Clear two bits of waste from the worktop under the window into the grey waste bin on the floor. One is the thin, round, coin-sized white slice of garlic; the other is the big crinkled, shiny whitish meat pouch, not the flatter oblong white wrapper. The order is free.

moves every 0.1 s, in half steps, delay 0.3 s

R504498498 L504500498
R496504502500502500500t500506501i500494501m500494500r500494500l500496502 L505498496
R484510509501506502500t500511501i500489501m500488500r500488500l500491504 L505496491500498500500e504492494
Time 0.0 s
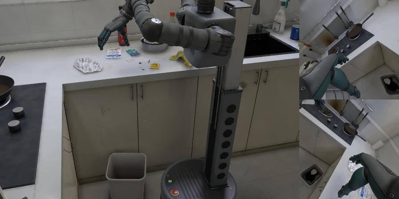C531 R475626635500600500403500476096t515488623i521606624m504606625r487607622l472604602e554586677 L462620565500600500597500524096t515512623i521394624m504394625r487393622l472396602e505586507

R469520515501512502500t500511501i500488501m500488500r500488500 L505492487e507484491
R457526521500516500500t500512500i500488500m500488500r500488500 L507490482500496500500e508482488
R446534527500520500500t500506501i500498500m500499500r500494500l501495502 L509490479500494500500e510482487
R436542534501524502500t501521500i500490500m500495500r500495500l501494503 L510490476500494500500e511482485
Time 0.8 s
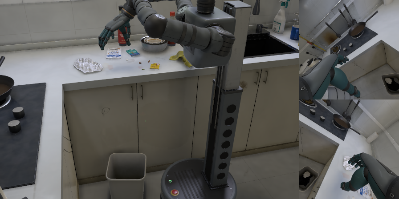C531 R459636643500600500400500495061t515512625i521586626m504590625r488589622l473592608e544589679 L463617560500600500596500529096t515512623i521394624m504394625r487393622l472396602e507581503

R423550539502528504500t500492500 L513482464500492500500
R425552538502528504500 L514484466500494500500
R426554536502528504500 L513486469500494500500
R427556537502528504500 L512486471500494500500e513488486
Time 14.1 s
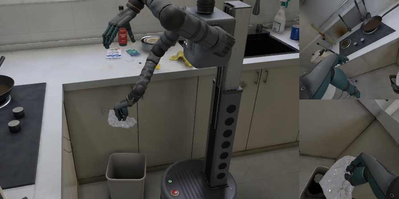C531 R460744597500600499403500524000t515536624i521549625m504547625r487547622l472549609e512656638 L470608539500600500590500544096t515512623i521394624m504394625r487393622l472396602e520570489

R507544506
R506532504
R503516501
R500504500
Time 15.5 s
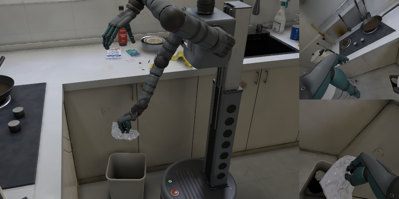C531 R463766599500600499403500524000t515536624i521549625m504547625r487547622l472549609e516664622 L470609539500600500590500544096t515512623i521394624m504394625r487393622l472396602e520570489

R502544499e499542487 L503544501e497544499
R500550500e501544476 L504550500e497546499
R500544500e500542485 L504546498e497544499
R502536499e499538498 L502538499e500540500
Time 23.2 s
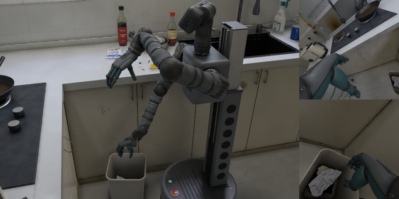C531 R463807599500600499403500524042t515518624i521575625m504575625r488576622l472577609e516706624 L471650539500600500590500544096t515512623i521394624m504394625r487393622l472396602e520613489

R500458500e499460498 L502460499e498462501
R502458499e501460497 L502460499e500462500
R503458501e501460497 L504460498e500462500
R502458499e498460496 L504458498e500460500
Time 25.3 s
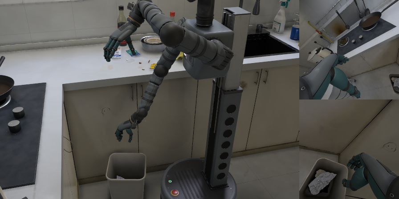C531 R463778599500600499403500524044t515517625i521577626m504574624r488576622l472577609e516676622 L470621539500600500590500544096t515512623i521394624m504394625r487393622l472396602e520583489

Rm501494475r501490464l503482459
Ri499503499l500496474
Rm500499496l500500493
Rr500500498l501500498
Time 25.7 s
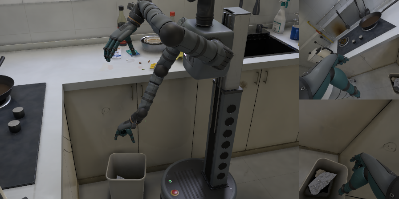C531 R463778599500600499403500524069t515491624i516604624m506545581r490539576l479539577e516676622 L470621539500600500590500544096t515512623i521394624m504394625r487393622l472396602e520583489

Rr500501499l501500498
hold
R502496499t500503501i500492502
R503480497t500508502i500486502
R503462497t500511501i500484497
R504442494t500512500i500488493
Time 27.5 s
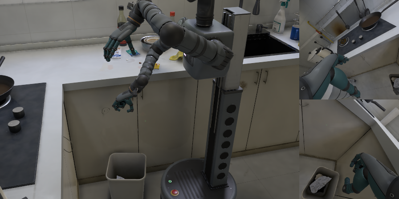C531 R464724596499600499401499517023t516519608i517570607m506544574r490540566l479539559e510657653 L470621539500600500590500544096t515512623i521394624m504394625r487393622l472396602e520583489

R487402540500492500500t501501501i500502501m500500501
R484412555500492500500r500500501
R479422568500490500500
R475436580500490500500
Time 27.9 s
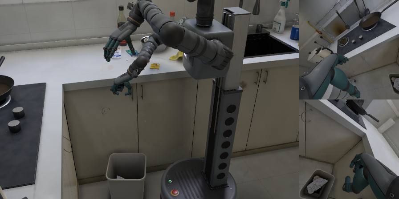C531 R462701600498600500400498509017t516523605i517567606m506544573r490540565l478539559e509644662 L470621539500600500590500544096t515512623i521394624m504394625r487393622l472396602e520583489

R477448590500490500500
R482458597500490500500
R486464599501492502500
R493472603501492502500
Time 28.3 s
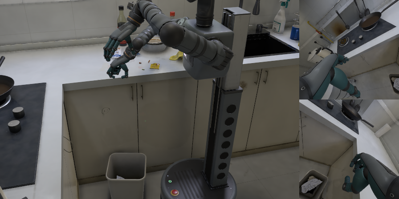C531 R457684615498600500400498502019t517523607i517571608m506544574r490540566l478539560e517627673 L470621539500600500590500544096t515512623i521394624m504394625r487393622l472396602e520583489

R499480605500490500500
R506488606500490500500
R510494606501490502500
R515502607501490502500e528478499
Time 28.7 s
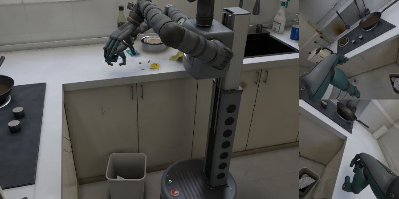C531 R453676637498600500400498495019t517523607i517571608m506544574r490540566l478539560e531611678 L470621539500600500590500544096t515512623i521394624m504394625r487393622l472396602e520583489

R520506604501490502500e525500502
R521510600501490502500
R523514595501490502500
R521516585501490502500
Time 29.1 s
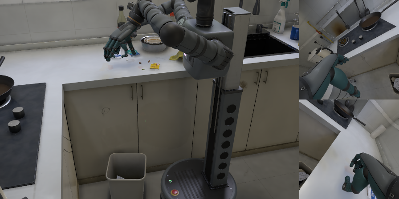C531 R454675662498600499401497488019t517523607i517571608m506544574r490540566l478539560e540601678 L470621539500600500590500544096t515512623i521394624m504394625r487393622l472396602e520583489

R519518575502492499500
R515520561502494499500
R511522547
R508524529
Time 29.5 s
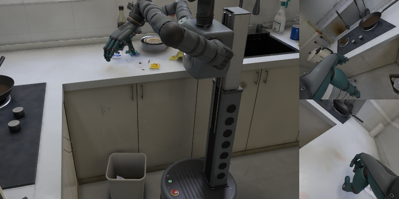C531 R458678683496600499402496481019t517523607i517571608m506544574r490540566l478539560e544606679 L470621539500600500590500544096t515512623i521394624m504394625r487393622l472396602e520583489

R507522517502498499500
R505512507
hold
hold
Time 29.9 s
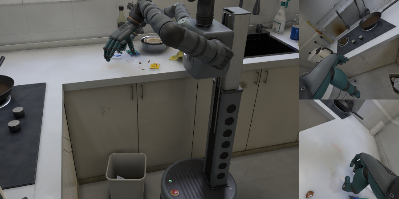C531 R461683695496600499402496479019t517523607i517571608m506544574r490540566l478539560e542611680 L470621539500600500590500544096t515512623i521394624m504394625r487393622l472396602e520583488

hold
hold
R503498497
hold
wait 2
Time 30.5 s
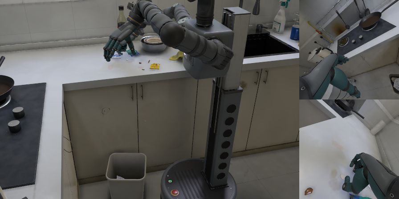C531 R461685696497600500402497478019t517523607i517571608m506544574r490540566l478539560e541611680 L470621539500600500590500544096t515512623i521394624m504394625r487393622l472396602e520583488

R505508502
R509518505501502502500
R509526505499502503500
R508530503
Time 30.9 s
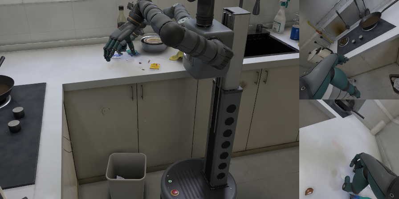C531 R461685695497600500402497478019t517523607i517571608m506544574r490540566l478539560e541611680 L470621539500600500590500544096t515512623i521394624m504394625r487393622l472396602e520583488

R505526502
R504522500
R502516499
R501510497
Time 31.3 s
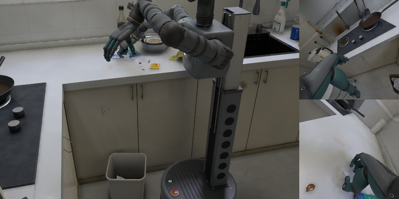C531 R462691697496600499402496479019t517523607i517571608m506544574r490540566l478539560e540613680 L470621539500600500590500544096t515512623i521394624m504394625r487393622l472396602e520583488

hold
hold
hold
Rt500505500i500495500
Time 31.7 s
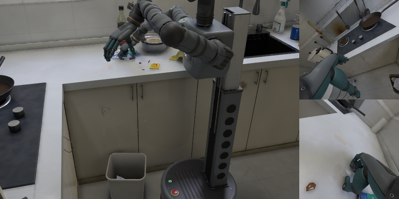C531 R462694697496600499402496479019t517523606i517571608m506544574r490540566l478539560e538615680 L471621539500600500590500544096t515512623i521394624m504394625r487393622l472396602e520583488

hold
R504500498i500495500
Ri501495500
Ri501495500
Rt501502500i501495500
R501498497t500503500i500495500
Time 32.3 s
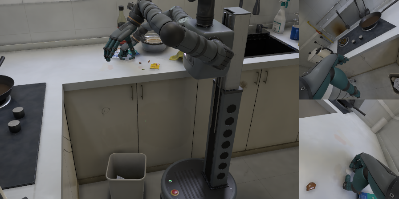C531 R463694697496600499402496479013t517527606i517566608m506544574r490540566l478539560e538615680 L470621539500600500590500544096t515512623i521394624m504394625r487393622l472396602e520583489

Rt500504500i500495500
Rt500504500i500495500
R504500498t500504500i500495500
Rt500499500i500499499
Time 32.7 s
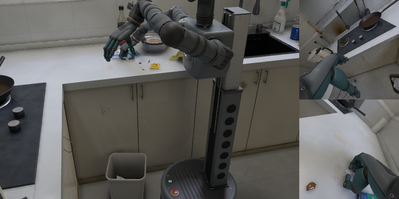C531 R462694697496600499402496479008t517529606i518560608m506544574r490540566l478539560e538615680 L470621539500600500590500544096t515512623i521394624m504394625r487393622l472396602e520583489

Rt501501499i501497498m500500498r500500498l501500498
Rm500500497r500500497
Rt501503499m500500497l501500497
Rt500502499i500497499m500500497r500500497
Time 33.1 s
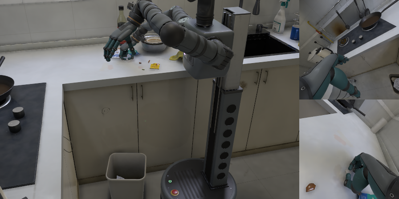C531 R462694697496600499402496479004t517532607i518558609m506544574r490540566l478539560e538615680 L470621539500600500590500544096t515512623i521394624m504394625r487393622l472396602e520583488

Rm500500497r500500497l500500498
hold
R503494497m500500498r500501498l500501498
R503484497
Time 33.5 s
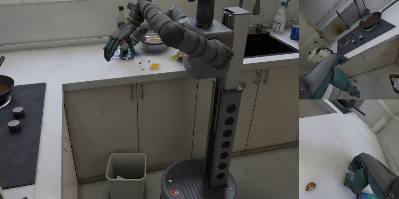C531 R462694697496600499402496479003t518533606i519558608m506544571r490540563l479539557e538615680 L470621539500600500590500544096t515512623i521394624m504394625r487393622l472396602e520583489

R501470491
R499460481500502500500t500502499i501496498m500500499r500501499
R497454467
R493452448500502500500
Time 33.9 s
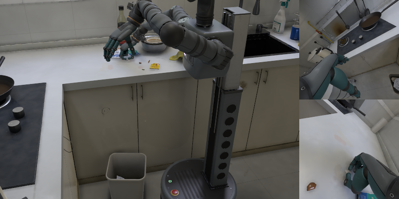C531 R463693697496600499402496479002t518533606i518557608m506544568r490541560l479540555e539614680 L470621539500600500590500544096t515512623i521394624m504394625r487393622l472396602e520583489

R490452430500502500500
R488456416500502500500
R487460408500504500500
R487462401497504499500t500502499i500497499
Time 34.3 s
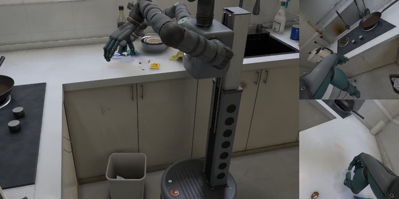C531 R461684690496600499402496480002t518534606i519557608m506544567r490542560l479540554e544609680 L470621539500600500590500544096t515512623i521394624m504394625r487393622l472396602e520583488

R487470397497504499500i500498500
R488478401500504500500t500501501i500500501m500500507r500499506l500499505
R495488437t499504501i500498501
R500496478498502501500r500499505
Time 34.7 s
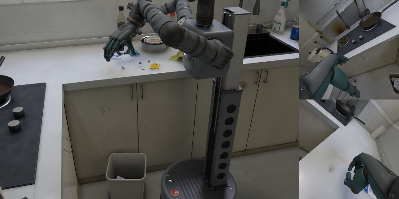C531 R458675670497600500402497482000t518535605i519553606m506544567r490542560l479540554e544600678 L470621539500600500590500544096t515512623i521394624m504394625r487393622l472396602e520583488

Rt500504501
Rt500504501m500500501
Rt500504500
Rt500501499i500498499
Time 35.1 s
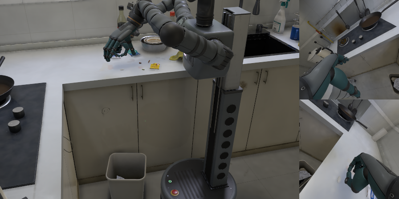C531 R457672656497600500401497483000t517538606i519552608m506543573r490540565l478539559e540596677 L470621539500600500590500544096t515512623i521394624m504394625r487393622l472396602e520583489

R504500498500504500500t500498499i500500499
R504502500500512500500t500491500i499509500
R505504502500520500500t500488499i498516500
R505508502500524500500t500486501i498516500
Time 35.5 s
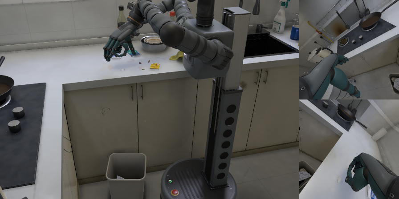C531 R457672657497600499401497484000t517541607i519553608m506543574r490540566l478539559e540596677 L470621539500600500590500544096t515512623i521394624m504394625r487393622l472396602e520583489

R505510502500530500500t500490501
R505510502500536500500t500495500
R506510504501538502500
R506510504501538502500
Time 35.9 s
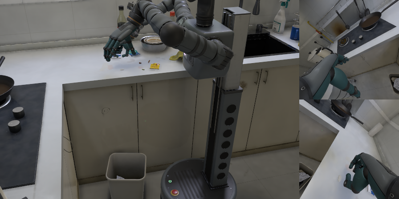C531 R457674657497600500400497497011t517529606i517566608m506543574r490540566l478539559e540596677 L470621539500600500590500544096t515512623i521394624m504394625r487393622l472396602e520583489

R505512502500536500500
R503512503500536500500
R505512502500538500500
R505512502500538500500
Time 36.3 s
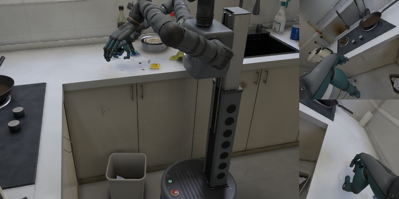C531 R458676658497600501403497525018t517524606i517570608m506543574r490540566l478539559e539600678 L470621539500600500590500544096t515512623i521394624m504394625r487393622l472396602e520583489

R505512502500538500500
R504512500500538500500
R503512501502536499500
R503512501502536499500
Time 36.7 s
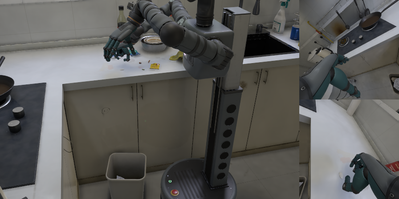C531 R458679659497600502414497551018t517524606i517570608m506543574r490540566l478539559e535605678 L470621539500600500590500544096t515512623i521394624m504394625r487393622l472396602e520583489

R504512500500534500500
R504510500500530500500
R502508499500526500500
R502508499500522500500
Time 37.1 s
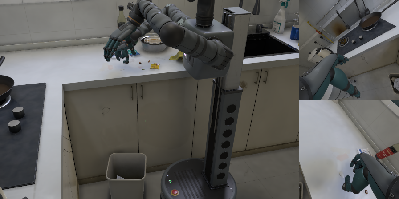C531 R459682660498600503432497573018t517524606i517570608m506543574r490540566l478539559e529612678 L470621539500600500590500544096t515512623i521394624m504394625r487393622l472396602e520583489

R504506498500518500500
R504504498501514502500
hold
R502500499502502499500
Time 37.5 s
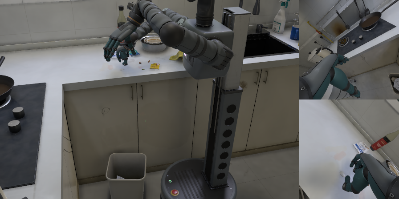C531 R459684660498600503449497586018t517524606i517570608m506543574r490540566l478539559e525618677 L470621539500600500590500544096t515512623i521394624m504394625r487393622l472396602e520583489

hold
R501498497500500500500
hold
R504506498500502500500
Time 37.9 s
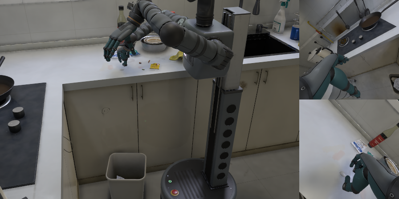C531 R459685660498600503454496589018t517524606i517570608m506543574r490540566l478539559e523620676 L470621539500600500590500544096t515512623i521394624m504394625r487393622l472396602e520583489

R504516498500506500500
R504524498500508500500
R504528498500508500500
R504526498500506500500
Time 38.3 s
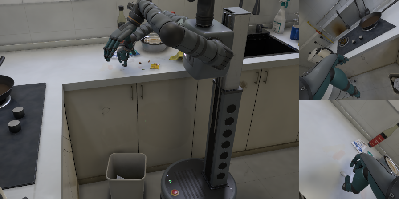C531 R459686660499600503456496590018t517524606i517570608m506543574r490540566l478539559e523620676 L470621539500600500590500544096t515512623i521394624m504394625r487393622l472396602e520583489

R504522498
R504516498
R504510498
R502504499
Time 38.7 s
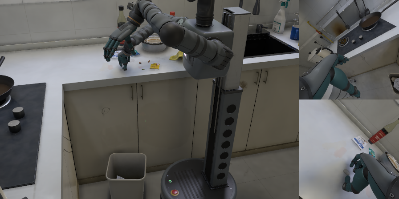C531 R459692660499600503460497592018t517524606i517570608m506543574r490540566l478539559e521624675 L470621539500600500590500544096t515512623i521394624m504394625r487393622l472396602e520583489

hold
hold
R501500497t500504500i500496500
Ri501495500
R499502498t501504500i501495500
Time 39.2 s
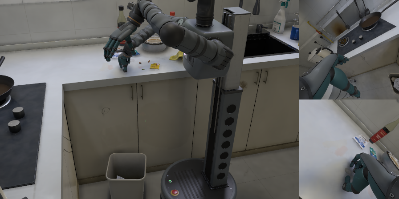C531 R459694660499600503460497592018t517524606i517570608m506543574r490540566l478539559e521625674 L470621539500600500590500544096t515512623i521394624m504394625r487393622l472396602e520583489

Ri501495500
Ri500495500
Rt500502501i500495500
Rt500503500i500495500
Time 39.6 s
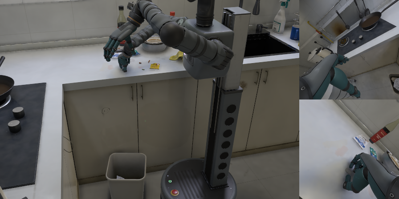C531 R459694660499600503460497592012t517527606i518565608m506543574r490540566l478539559e520625674 L470621539500600500590500544096t515512623i521394624m504394625r487393622l472396602e520583489

R502500499500502500500t500504500i500495500
R502500499t501504500i501495500
Rt500504500i500495500
Rt501500500i500499500
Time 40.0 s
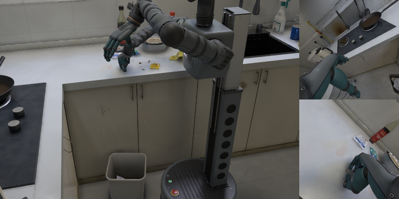C531 R459694660499600503460497592007t517530606i518559608m506543574r490540566l478539559e520625674 L470621539500600500590500544096t515512623i521394624m504394625r487393622l472396602e520583489

Rt500502499i500498498m500500497r500500498l501500498
Rr500500497
Rt500503499i501496499m500500497l501500497
Ri501496499m500500497r500500497
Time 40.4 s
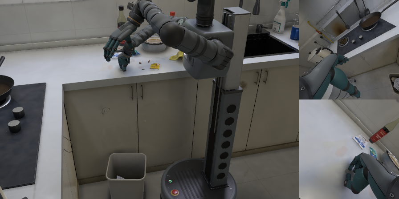C531 R459694660499600503461497592004t517531606i518557608m506543574r490540566l478539559e520625674 L470621539500600500590500544096t515512623i521394624m504394625r487393622l472396602e520583489

Rm500500497r500500497l500500498
R502498499
R502492499m500500497r500501498l500501498
R504480498
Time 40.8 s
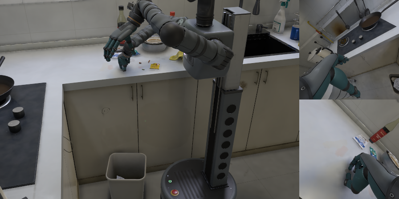C531 R459694659499600503461497592003t518533606i519557608m506543570r490540562l479540556e520625674 L470621539500600500590500544096t515512623i521394624m504394625r487393622l472396602e520583489

R504468498
R503462497m500501499r499501499l500500499
R502454490
R503452486
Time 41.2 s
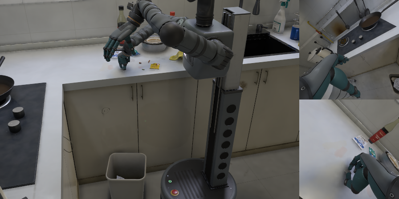C531 R459692659499600503461497592002t518533606i519557608m506544567r490541560l479541554e520625674 L470621539500600500590500544096t515512623i521394624m504394625r487393622l472396602e520583489

R503458481
R504466479
R504474479
R504482483
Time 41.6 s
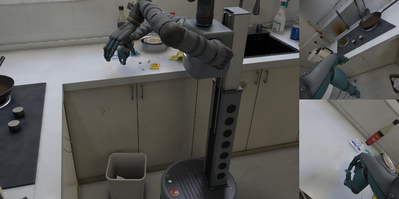C531 R459682657499600503461497592002t518533606i519557608m506544566r490541559l478540553e521622675 L470621539500600500590500544096t515512623i521394624m504394625r487393622l472396602e520583489

R502490490
hold
hold
hold
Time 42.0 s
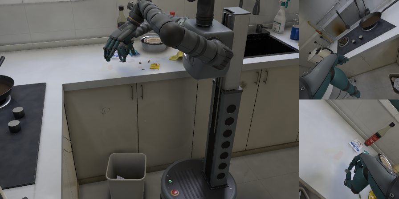C531 R460677654499600503461497592002t518533606i519557608m506544566r490541559l478540553e520623674 L470621539500600500590500544096t515512623i521394624m504394625r487393622l472396602e520583489

hold
R505498481
R508498462500498500500
R509496444500490500500
R509498429500480500500
R513504412500474500500
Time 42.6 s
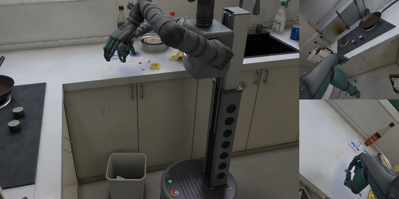C531 R460677651499600503461497592002t518533606i519557608m506544566r490541559l478540553e519624674 L470621539500600500590500544096t515512623i521394624m504394625r487393622l472396602e520583489

R515510402500470500500
R513518397498468501500e456542458
R511528398497468499500e454534452
R512542404499468498500e460536452
